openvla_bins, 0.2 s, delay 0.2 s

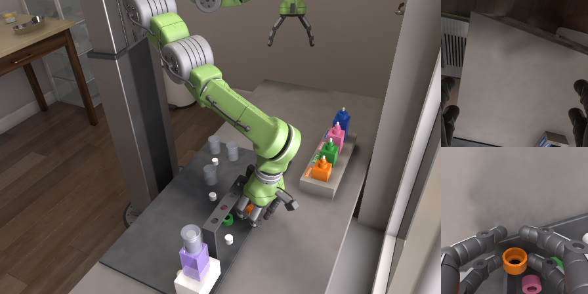R 89 165 907, -8 70 71, -73 44 -52, 11, tips 18 -15 145, 18 12 144, -18 21 146, -18 -21 146. L 254 -380 1341, 4 89 45, 98 5 -18, 126, tips 18 74 147, 18 -74 147, -18 -74 147, -18 74 147. Base. Camera 1453, -6 -80 -59

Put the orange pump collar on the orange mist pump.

131 112 110 128 130 129 0 128 129 127 128 126 128 128 127 128 128 130 128 128 128 128 128 128 128 255 128 128 128 128 128 128 128 128 128 128 128 128 128 128 128
